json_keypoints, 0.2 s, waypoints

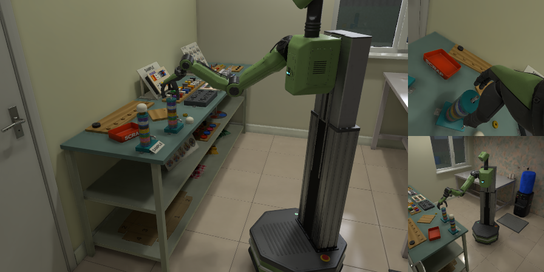R 649 -380 205, 0 0 -100, 79 -61 0, 75, tips 15 2 124, 24 92 126, 6 91 125, -10 40 66. Base. Camera 715 1330 741, -13 -90 -42, -99 15 -2
{"arm": {"points": [648.8, -379.3, 325.4, 611.1, -350.7, 205.4, 686.1, -408.4, 205.4], "thumb": [15.0, 1.9, 124.4], "index": [24.1, 91.7, 125.6], "middle": [5.9, 91.4, 125.2], "ring": [-10.0, 40.4, 66.0]}, "base": [0.0, 0.0, 0.000]}

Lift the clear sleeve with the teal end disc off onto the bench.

{"arm": {"points": [648.0, -379.2, 302.0, 614.8, -354.0, 181.9, 681.0, -405.2, 182.0], "thumb": [15.1, 8.6, 124.4], "index": [24.1, 86.6, 125.6], "middle": [5.9, 84.7, 125.2], "ring": [-10.0, 40.4, 66.1]}, "base": [0.1, 0.0, 0.000]}
